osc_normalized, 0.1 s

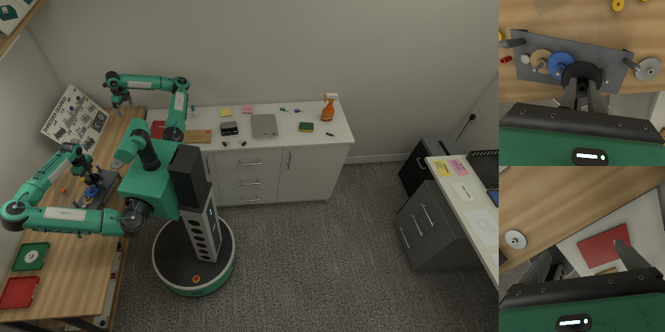R 457 -463 214, 1 0 -100, -8 -100 0, 110. L 447 6 160, 1 0 -100, 1 -100 0, 19. Base. Camera -552 720 1406, 13 -60 -79, -98 -20 0

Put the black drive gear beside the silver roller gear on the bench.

[0.000, 0.000, 0.000, 0.000, 0.000, 0.000, -1.00, 0.047, -0.068, 0.056, 0.000, 0.000, 0.000, 0.99, 0.000, 0.000, 0.000]
